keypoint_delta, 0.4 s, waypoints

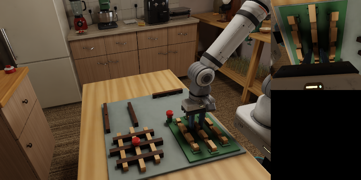R 197 513 565, 1 100 0, -97 1 -22, 28. Base. Camera 554, -4 51 86, 100 9 0

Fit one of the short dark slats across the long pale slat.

R475446513505501501496501499 B500500500
